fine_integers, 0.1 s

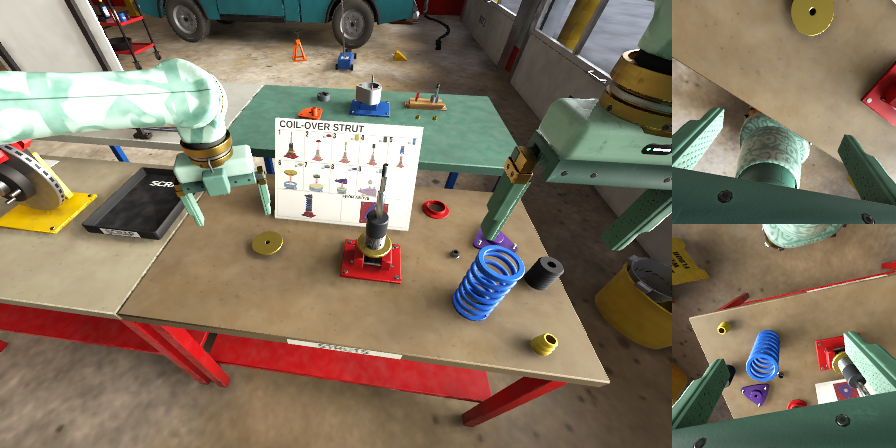R 367 -187 427, 0 0 -100, 0 100 0, 110. L 502 239 278, 0 0 -100, 35 -94 0, 110. Base. Head 6 46. Camera 154 10 633, 69 8 -72, 11 -99 0
36698,-18701,42668,4,-31401,6,11000,50159,23919,27761,30875,5586,67,11000,0,0,0,1127,8060

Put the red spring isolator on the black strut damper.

36693,-18761,42658,6,-31408,-2,11000,50159,23865,27777,30884,5588,65,11000,2207,-1656,797,1126,8060
